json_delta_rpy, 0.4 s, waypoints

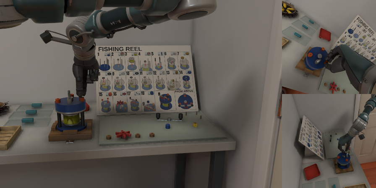R 486 -248 145, -4 6 -100, 100 -4 -4, 7, tips 15 36 124, 24 58 126, 6 58 125, -10 40 66, -22 39 60. Base. Camera -369 -321 361, 96 -14 -26, -14 -99 1

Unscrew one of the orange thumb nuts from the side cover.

{"arm": {"position": {"x": 3.4, "y": -0.2, "z": 0.6}, "rotation": {"roll": -2.3, "pitch": 3.2, "yaw": -53.7}, "grip": 0.00, "thumb": {"thumb_x": 0.3, "thumb_y": 7.7, "thumb_z": -2.6}, "index": {"index_x": -0.3, "index_y": -4.8, "index_z": -1.6}, "middle": {"middle_x": 0.0, "middle_y": -3.0, "middle_z": -1.6}, "ring": {"ring_x": 0.0, "ring_y": 0.0, "ring_z": -1.2}, "little": {"little_x": 0.2, "little_y": 0.3, "little_z": -1.2}}, "base": {"forward": 0.1, "left": 0.0, "turn_left": 0.0}}
